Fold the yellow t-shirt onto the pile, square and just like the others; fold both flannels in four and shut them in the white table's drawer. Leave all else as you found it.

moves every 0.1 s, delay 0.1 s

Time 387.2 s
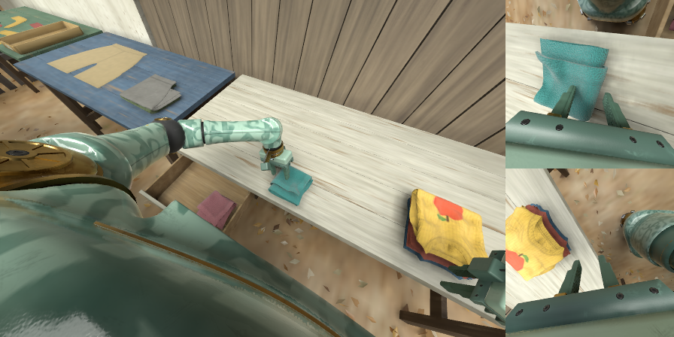C556 R609606251507599512427514433032e627530179 L527640338528594482423533554051e443574328 E532556

L500505499
hold
hold
L501501499500500500494
L501501498500500499488
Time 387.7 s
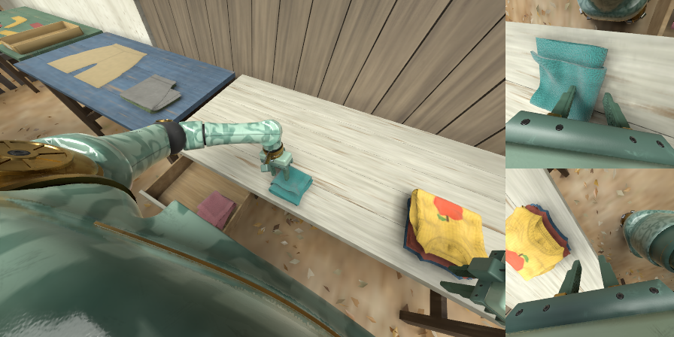C556 R609606251507599512427514433032e627531179 L527641338528595483423532554050e444575328 E532556

L502500498499500499500
L501498499499500499492
L502498499
L502499498500500499496
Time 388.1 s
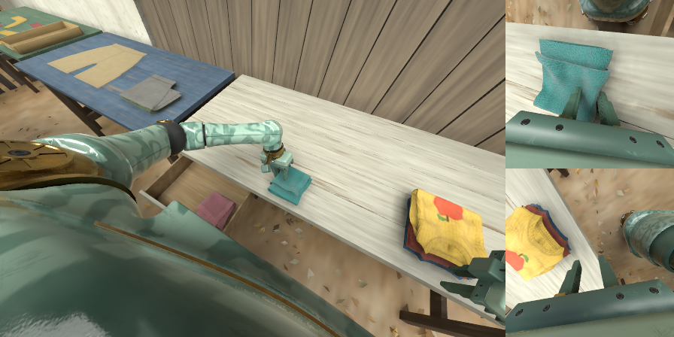C556 R609606251507599512427514433032e627530179 L528641337529594482423534554031e444576327 E532556

L502499498
L501499499500500499493
L502499499
L502500498499500500495
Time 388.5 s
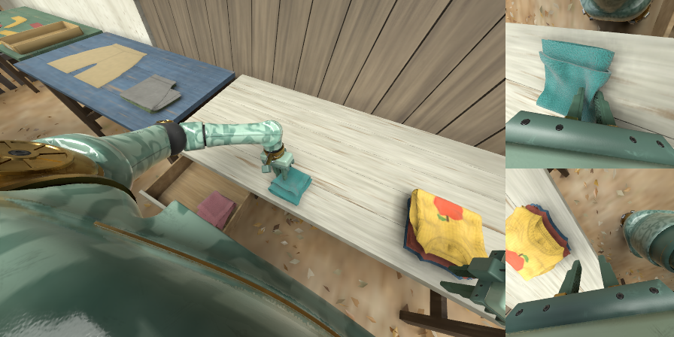C556 R609606251507599512427514433032e627530179 L528641337530594482424535554020e444576327 E532556

L502499498
L501499498499500499494
L502499498
L501501498500500499495
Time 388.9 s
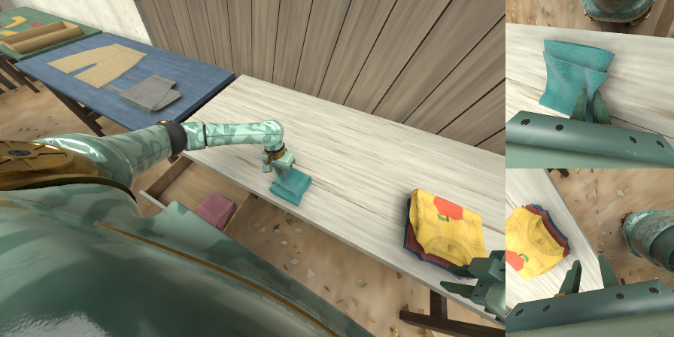C556 R609606251507599512427514433032e626531179 L529640336530593481424536554012e444576327 E532556

L502500498
L502501498
L502501498499500499500
L502501498
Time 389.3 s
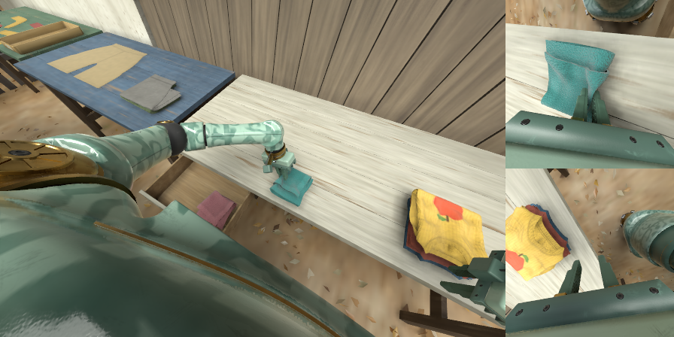C556 R609606251507599512427514433032e627531179 L530640336531593481424537554009e444576327 E532556

L501501498
hold
hold
L501492498
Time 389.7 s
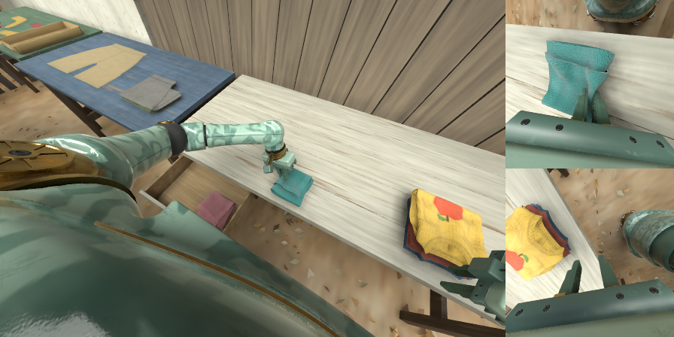C556 R609606251507599512427514433032e627530179 L531640336532593480424538553009e444576327 E532556

L502483497500500501500
L504477497
L504474496501500501500
L506471494501500501500
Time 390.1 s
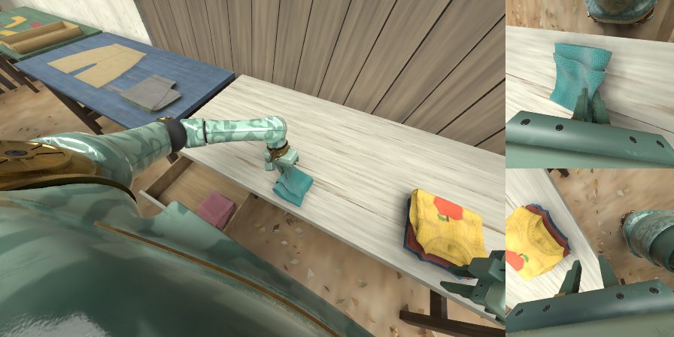C556 R609606251507599512427514433032e626530179 L531634335531593480424537554009e445574329 E532556

L508470491501500502500
L507470489501500502500
L504473489501500502500
L496477491
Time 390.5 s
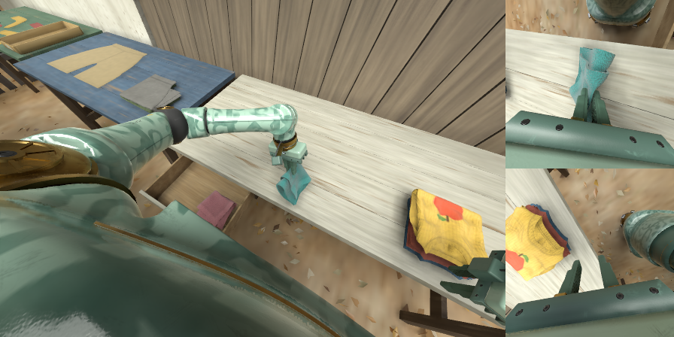C556 R609606251507599512427514433032e626530179 L534621331529594482423534554009e447568332 E532556

L489481493500500501500
L482485494500499501500
L476487493
L473490493
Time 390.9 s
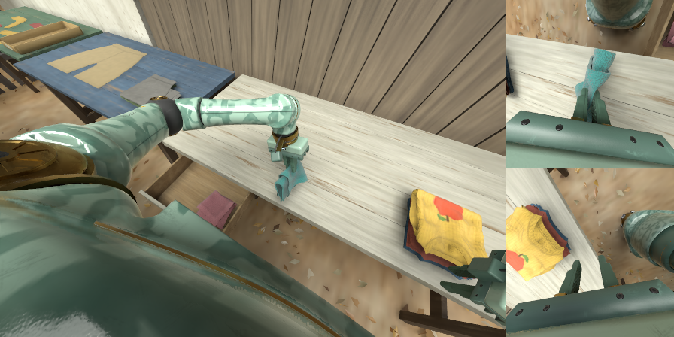C556 R609606251507599512427514433032e626530179 L529612328527595484422531554009e441562334 E532556

L472493493499499501500
L472497494
L471499496
L469500498
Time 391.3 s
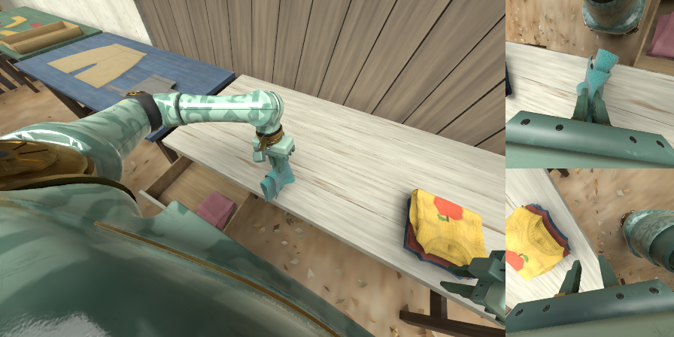C556 R609606251507599512427514433032e626531179 L517610325526595483421531553009e429560333 E532556

L468500499
L466501500499500500500
L465501501499500499500
L464501501
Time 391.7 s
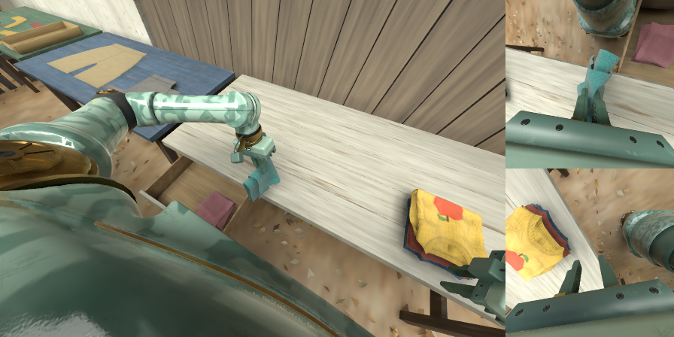C556 R609606251507599512427514433032e626531179 L503610325527595483421532553009e414556329 E532556

L463501501
L463501502499499500500
L464502502
L465502502499500499500
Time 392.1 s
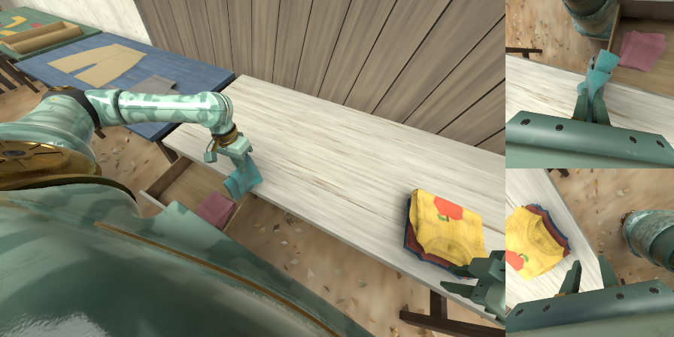C556 R609606251507599512427514433032e627531179 L489611326528594483421533552009e403551324 E532556

L466502502499500499500
L467503502
L467505501498499499500
L466508501497499499500
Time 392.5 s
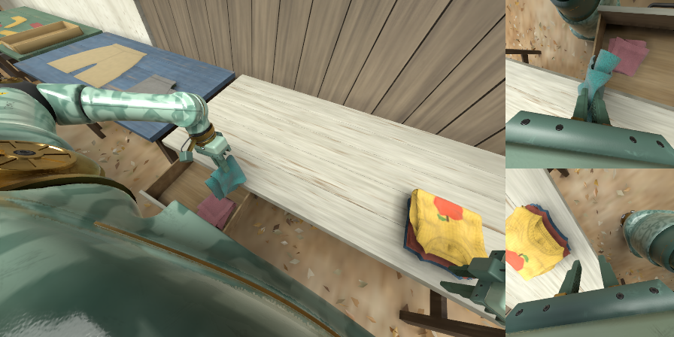C556 R609606251507599512427514433032e627530179 L473612327530594482422535551009e389540314 E532556

L465511502498499499500
L466514502498500498500
L467516502498500498500
L469518503498499498500
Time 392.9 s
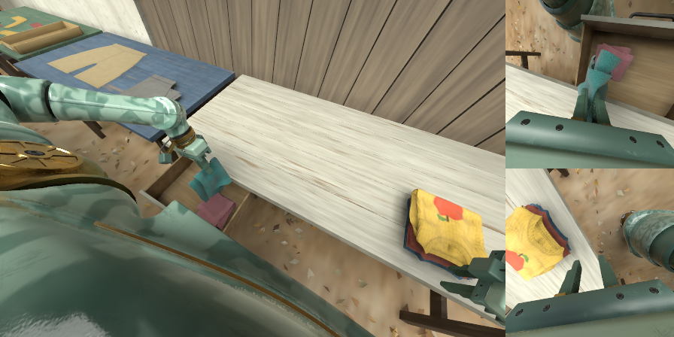C556 R609606251507599512427514433032e627530179 L458617328532592479422538550009e384532308 E532556

L472519503497499497500
L476520503497500497500
L479521504498500497500
L483523504498500497500
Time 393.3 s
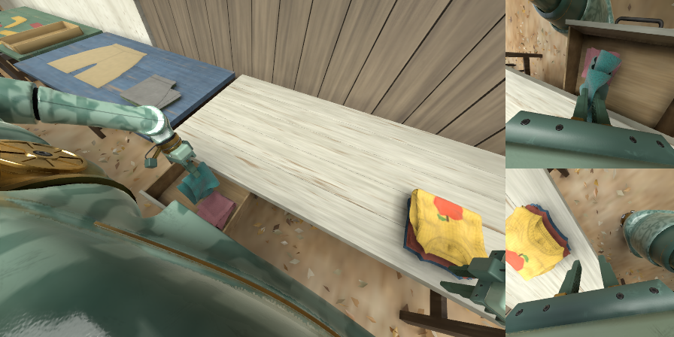C556 R609606251507599512427514433032e627530179 L448624329536591477423543548009e383531306 E532556

L486525503498500497500
L489528504497500496500
L490532503497500496500
L492535503497500496500
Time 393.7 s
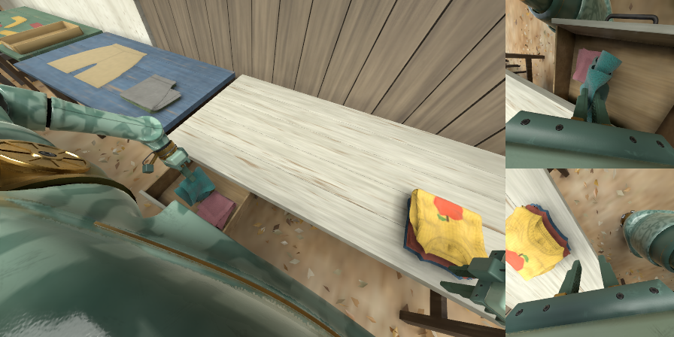C556 R609606251507599512427514433032e627530179 L441637331541587474426549546009e385538309 E532556

L493533502498500496500
L496521501
hold
hold
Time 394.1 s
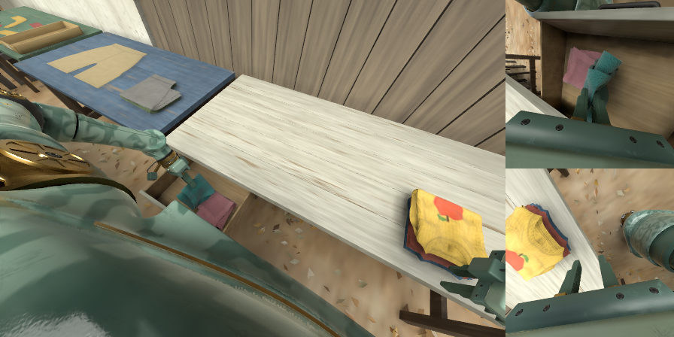C556 R609606251507599512427514433032e627530179 L439649332545585472428553545009e388545311 E532556

hold
L500499500499500499500
hold
hold
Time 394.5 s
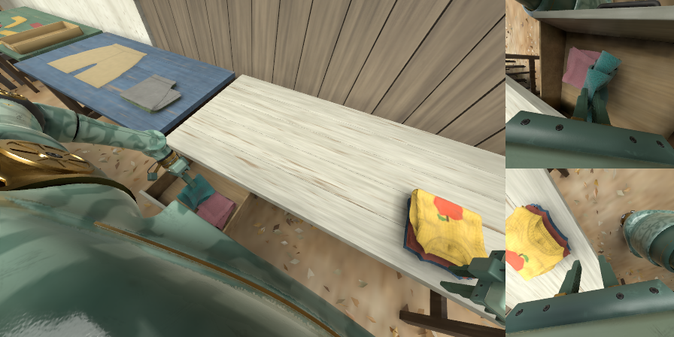C556 R609606251507599512427514433032e627530179 L439648332545585472428553545009e388545311 E532556

hold
hold
hold
hold
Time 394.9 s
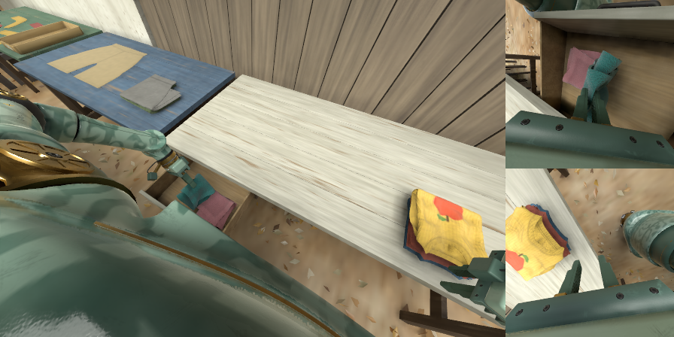C556 R609606251507599512427514433032e627530179 L439648332545585472428553545009e388545311 E532556

L497506502
L494512504
L492514505
L490512506
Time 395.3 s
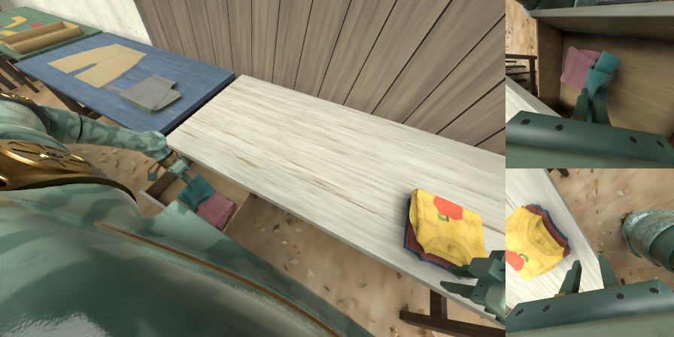C556 R609606251507599512427514433032e627530179 L437651333545585472428553545009e388547311 E532556

L489509507500500501500
L488507508501500502500
L487507508502500503500
L486508508503500505500
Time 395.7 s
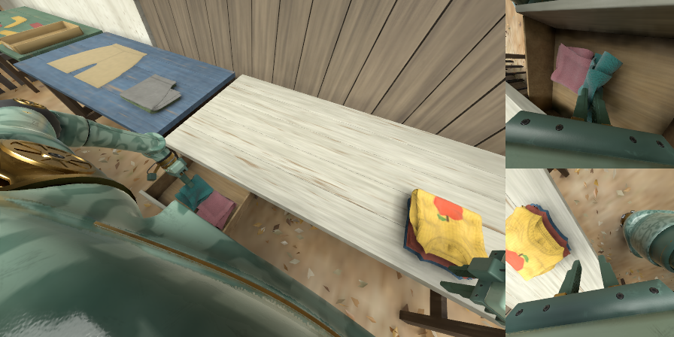C556 R609606251507599512427514433032e627530179 L433655336544585472428552545009e390551312 E532556

L486509508504500506500
L487509508504500506500
L488510508505500507500
L490511507505500507500
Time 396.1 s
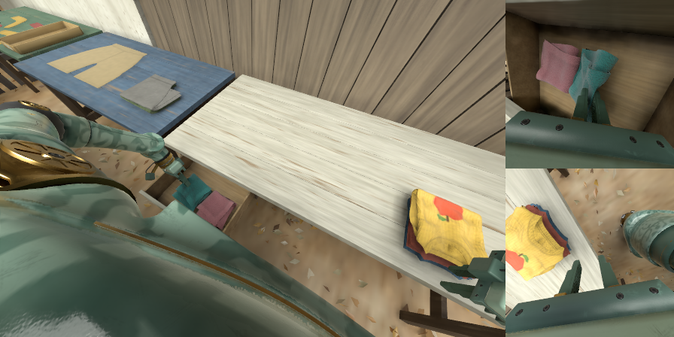C556 R609606251507599512427514433032e627530179 L426660340536590477423543548009e391552312 E532556

L491511506505500507500
L492511505505499507500
L493512504505500508500
L494513504505500507500
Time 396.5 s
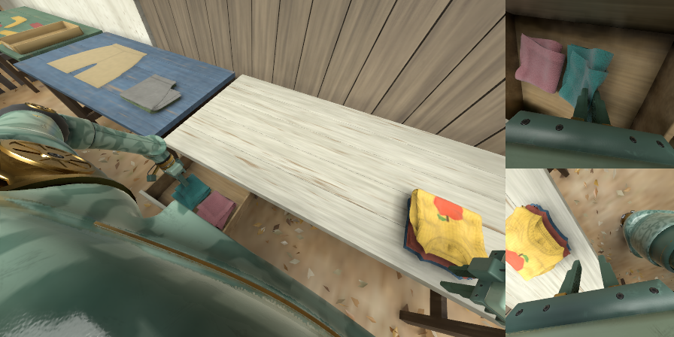C556 R609606251507599512427514433032e627530179 L423664342528595483420533550009e392554312 E532556

L495515504505500507500
L495515503505500507500
L497510502504500505500
hold
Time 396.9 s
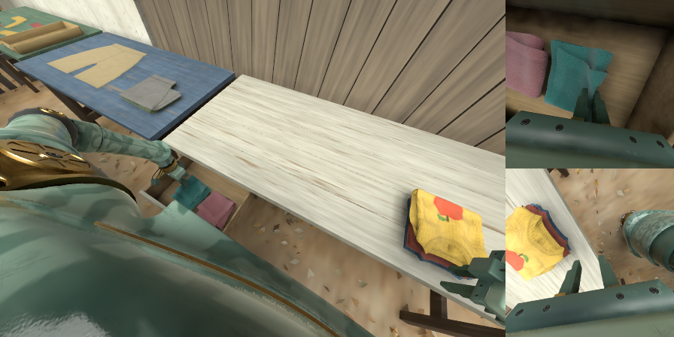C556 R609606251507599512427514433032e627530179 L420671343517598490417520552009e394557313 E532556

hold
hold
L499500500500500501515e502498503
L499500500500500501527
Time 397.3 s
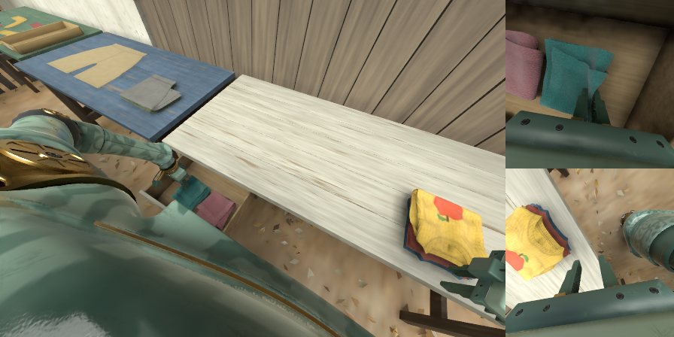C556 R609606251507599512427514433032e627530179 L420671343516598490417519552009e394557313 E532556

L499500501
L499499500500500500503
L499494500
L499487500501500501500
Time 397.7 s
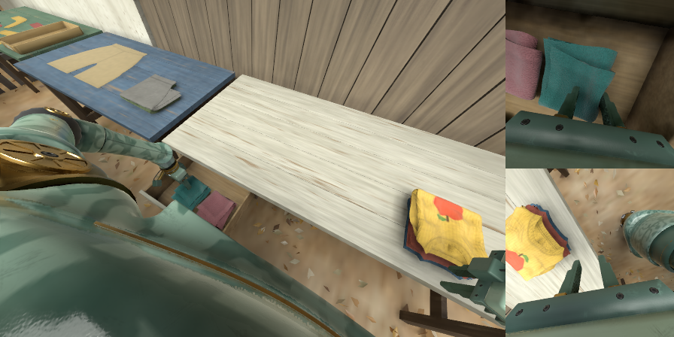C556 R609606251507599512427514433032e627531179 L420671344515598490417518552039e394556314 E532556

L499480501
L499475501501500501500
L499473500501500501500
L499473497502500501500
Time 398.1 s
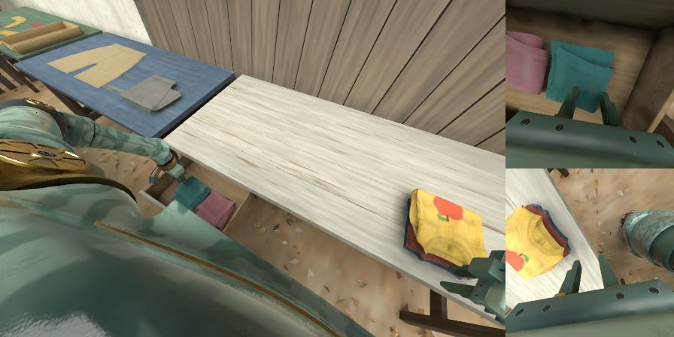C556 R609606251507599512427514433032e627530179 L420664344514599492416516552039e391550313 E532556

L500471496504500500500
L500469494505500499500
L500467492506500498500
L501468492506499498500
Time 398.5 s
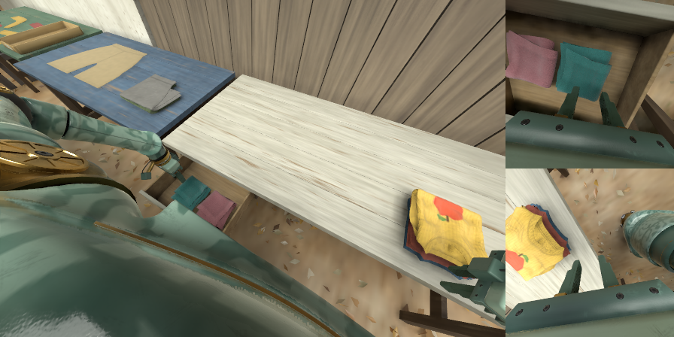C556 R609606251507599512427514433032e627530179 L419650342513599498416512553039e384536307 E532556

L501480494504500499500
hold
L500500500
hold
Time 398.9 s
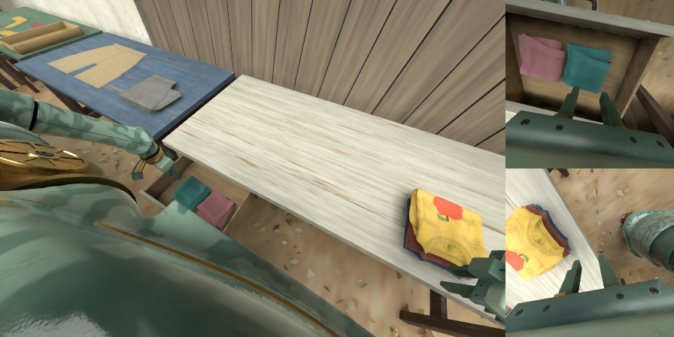C556 R609606251507599512427514433032e627531179 L420643340515599503416511554039e382532305 E532556

hold
hold
hold
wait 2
Re500501500 Le502496504
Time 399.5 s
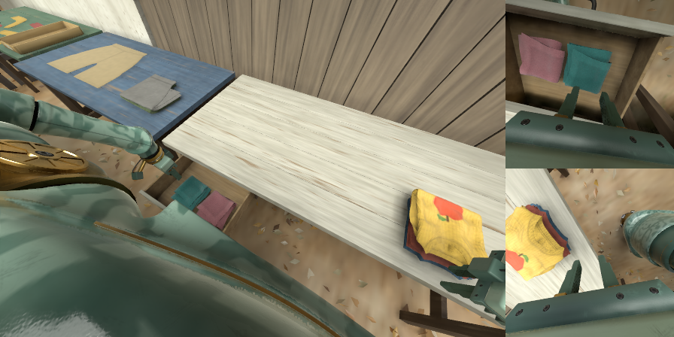C556 R609606251507599512427514433032e627530179 L419643340515599503416511554039e382532305 E532556

hold
Re500501500 L499500498e503495505
Le503495505
hold
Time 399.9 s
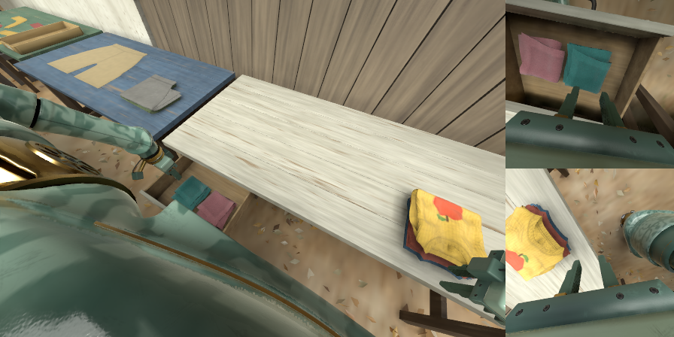C556 R609606251507599512427514433032e627531179 L419643340514599503416511554039e383530307 E532556

Le503497505
L499500499500499500500
Le505494507
Re500497501 Le507493509
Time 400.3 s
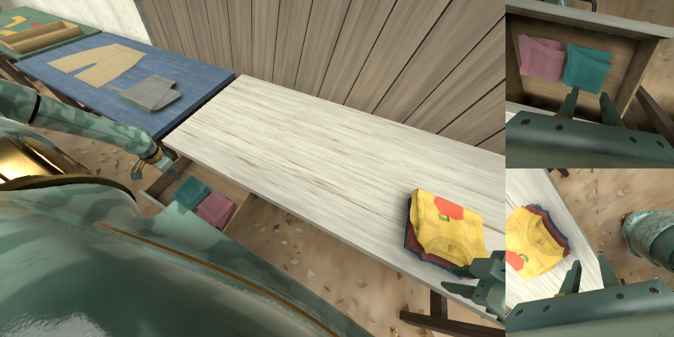C556 R609606251507599512427514433032e626531178 L419642340515599503416511553039e384528308 E532556

Le508493511
Le508492510
Le509492510
L499500499e514489515
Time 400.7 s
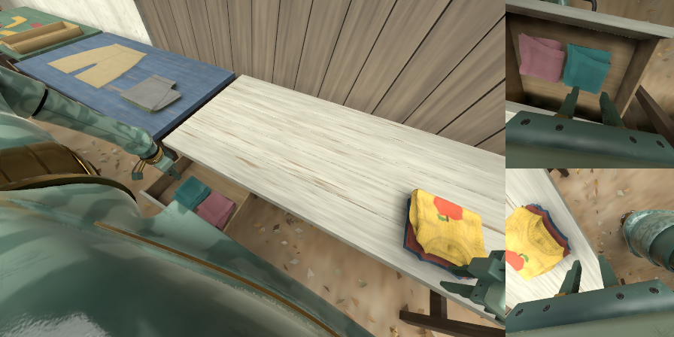C556 R609606251507599512427514433032e627530179 L419642340514599503416510553039e388524313 E532556

L500499499499500500500e517489517
Le518490517
L499500499e520489517
L499500499e520492516
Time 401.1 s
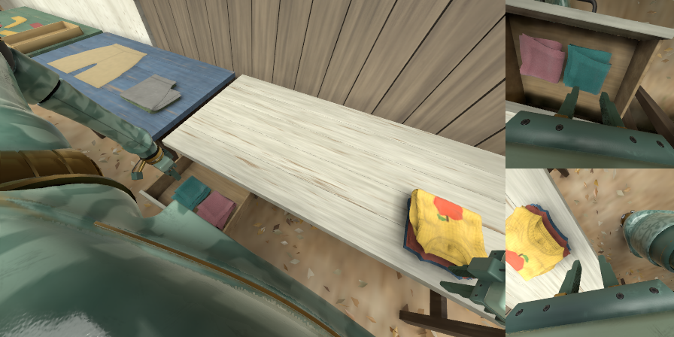C556 R609606251507599512427514433032e627530179 L420643340514599503416511553039e394521319 E532556

Le516494512
Le511496508
L499499498e507498505
L497497490502500498500e506494502
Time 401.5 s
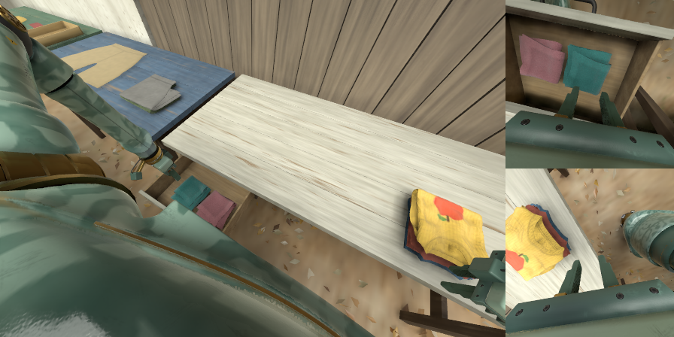C556 R609606251507599512427514433032e627530179 L419643340514599503416510554039e402518325 E532556

L493495479505500497500e506491502
L492495472507499497500e504492501
L494495470508499496500e501497500
L494496471509499496500e498502499
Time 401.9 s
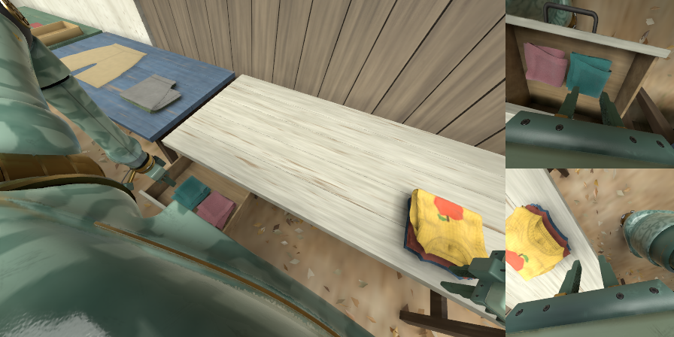C556 R609606251507599512427514433032e626530179 L417641331518598511416509554039e403515325 E532556

L495497471509499496500
L497498471509499496500
L498498472510499495500e478513485
L500500471511499495500e473518480
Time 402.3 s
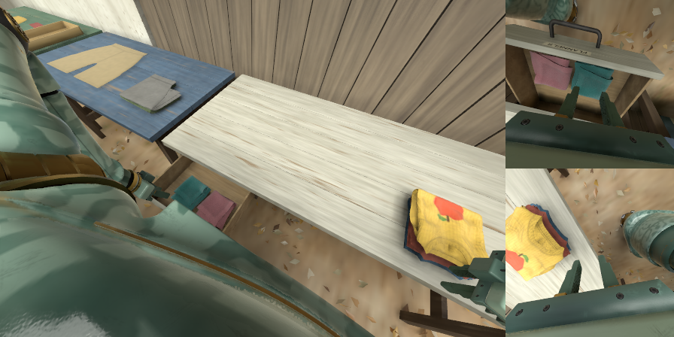C556 R609606251507599512427514433032e626530179 L414640317523594526416506554039e398518322 E532556

L502503468512498495500
L504507467512498495500
L505511466512498495500
L506515471512498495500
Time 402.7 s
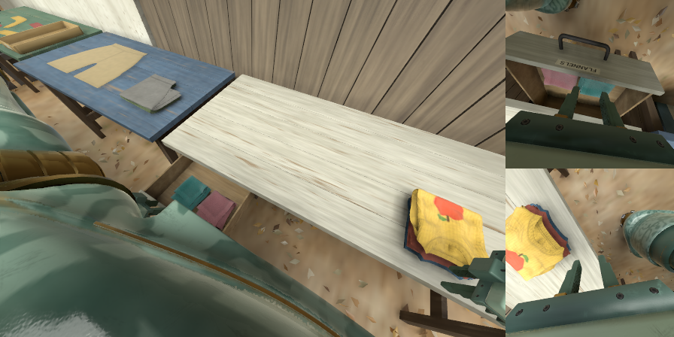C556 R609606251507599512427514433032e626530179 L415642305528587540416502554039e388527314 E532556

L507518478512499494500
L507520487510499495500
L507522495508499495500
L507525502507500495500
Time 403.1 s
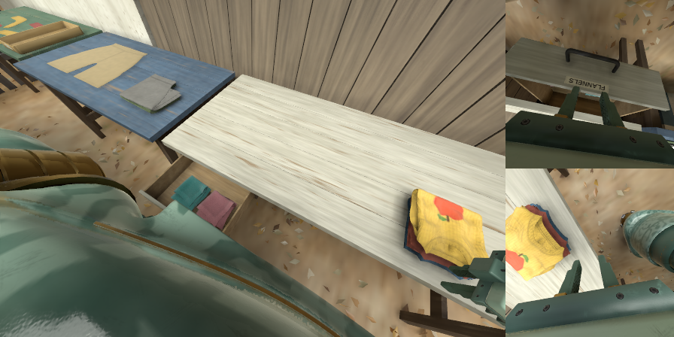C556 R609606251507599512427514433032e627530179 L418651297533577554415500552039e379544297 E532556

L507528506507500496500
L506521506504500498500
L503509502501500499500
hold
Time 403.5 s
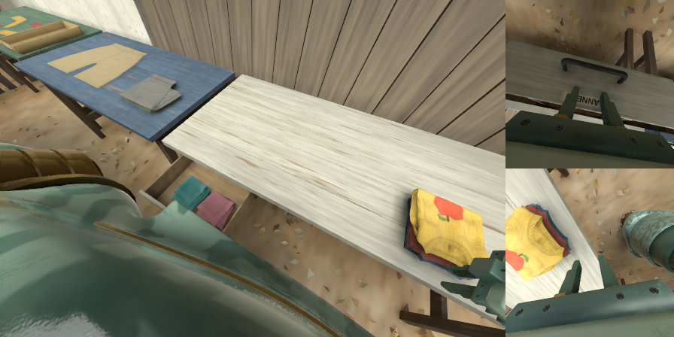C556 R609606251507599512427514433032e627530179 L421660298537571560415500553039e377556285 E532556

hold
hold
hold
L502500504
L504500508
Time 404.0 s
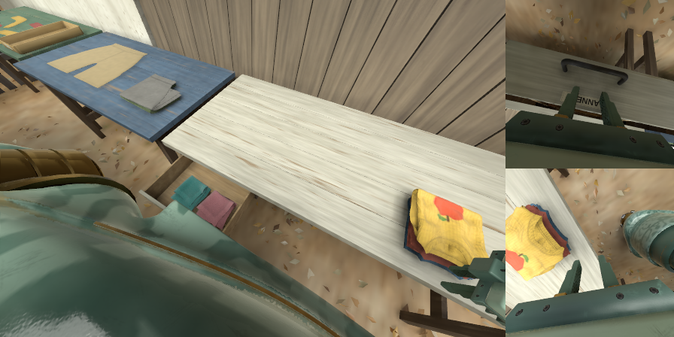C556 R609606251507599512427514433032e627530179 L421660299537571560415501552039e377556285 E532556

L506500511
L506501512
L509501516501501500500
L509501517
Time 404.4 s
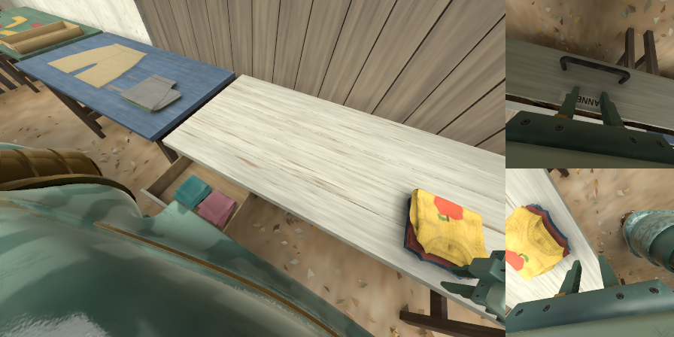C556 R609606251507599512427514433032e627530179 L423661303537571560415501552039e378556287 E532556

L510500518
L511500519
L512500521
L512500522
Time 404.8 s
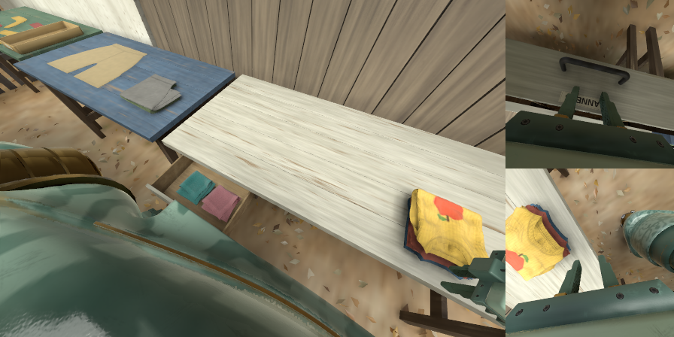C556 R609606251507599512427514433032e627530179 L427661309537571559415501552039e379556289 E532556

L512499522502501500500
L513499523
L514499524
L514499525
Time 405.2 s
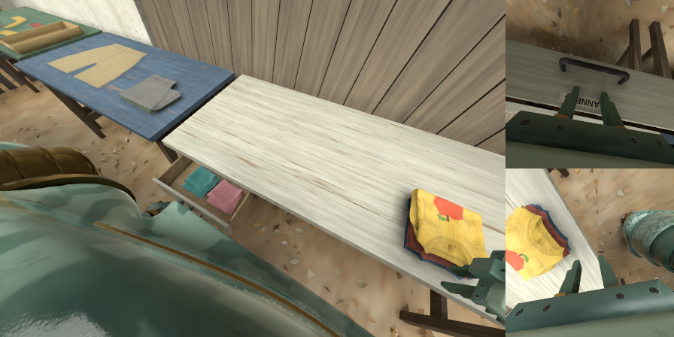C556 R609606251507599512427514433032e627530179 L432661317537571560415500553039e380557291 E532556

L515498526502501499500
L516498527
L516499528
L517499529502500499500
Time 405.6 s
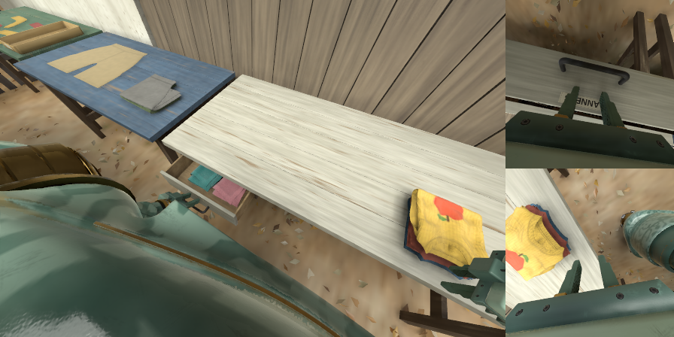C556 R609606251507599512427514433032e627530179 L437661326538571560415500553039e381559292 E532556

L517499530
L518498531
L519498532502501500500
L519498533
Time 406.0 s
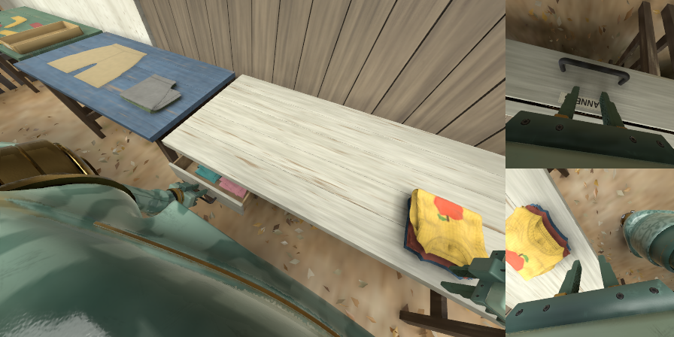C556 R609606251507599512427514433032e627530179 L444661338538570561415501552039e384563295 E532556

L520498533502501499500
L519498532
L513498522
L506498510502500500500
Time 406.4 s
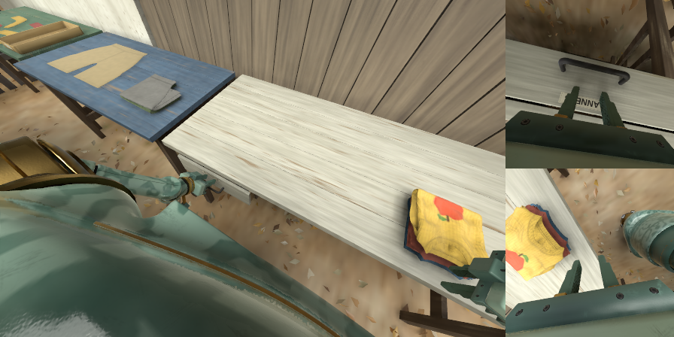C556 R609606251507599512427514433032e627530179 L450661349539569561415501553039e387566297 E532556

hold
hold
L503499505
L504499506
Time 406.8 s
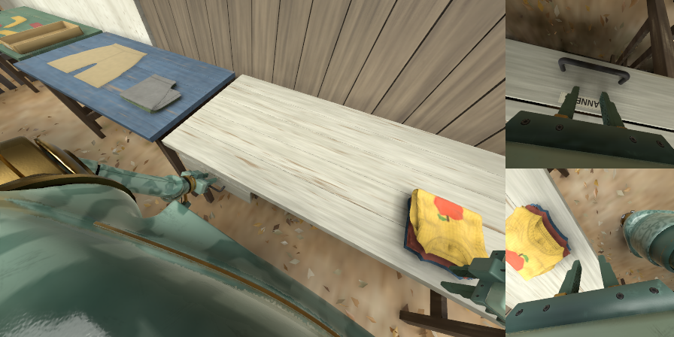C556 R609606251507599512427514433032e627530179 L451661350538569562415500552039e388567298 E532556

L504499507
L505499508
L505499508
L505499508
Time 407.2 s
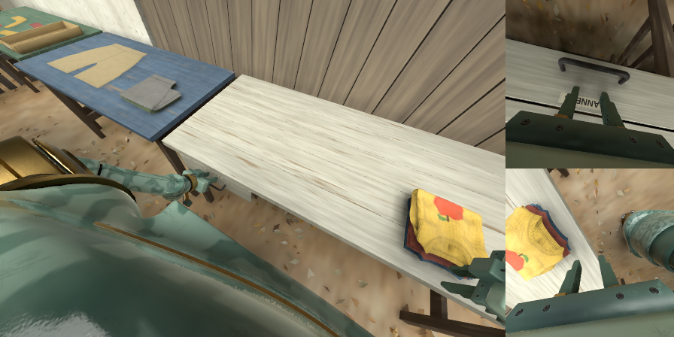C556 R609606251507599512427514433032e627530179 L452661351538569562415500552039e389568298 E532556

L504499507
L505499508
hold
hold
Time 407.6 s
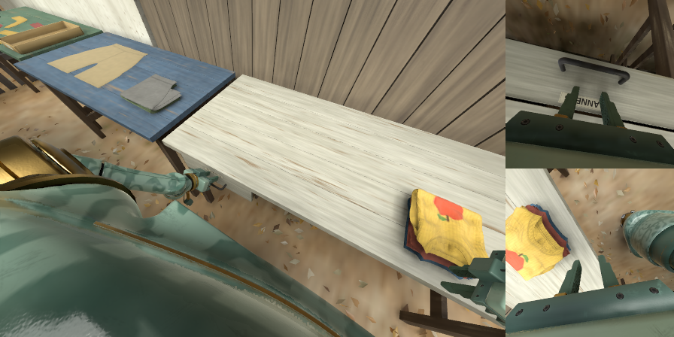C556 R609606251507599512427514433032e627530179 L452661352538569562415500552039e389568299 E532556

R502501496 L500495500
R503502490 L495491493
R504503484 L490490484
R504503480500500500506 L486491478500501500507
